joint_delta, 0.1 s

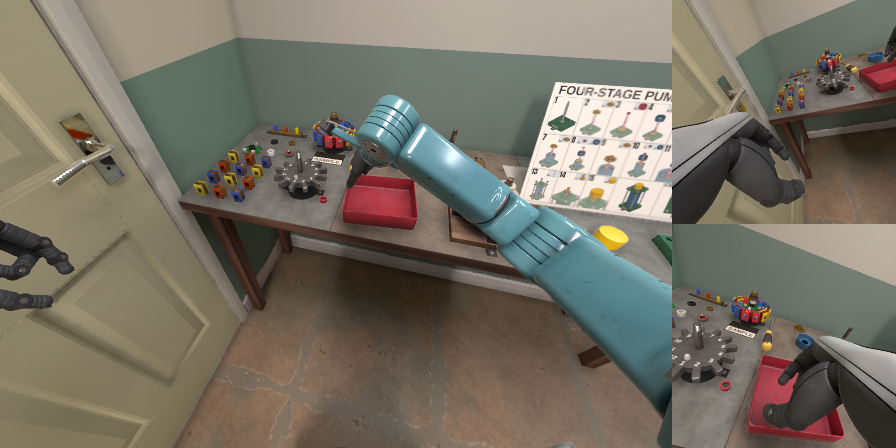R joints 72 26 -50 98 25 -97 91, 642 -154 142, 24 29 -93, 77 -63 0, 18, tips 16 22 124, 16 68 125, 6 43 74. L joints 19 134 -19 136 112 -14 40, 419 301 202, 0 -34 -94, -100 -1 0, 19, tips 15 -23 124, 15 -70 125, 7 -43 74. Torso joints 227. Base. Camera 181 -16 482, 68 -14 -72, -20 -98 0

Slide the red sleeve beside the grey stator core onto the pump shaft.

R501420469369424537556497t500504500i500499500m500501500 L501498500500500499499500t500501500i500500500m500500500
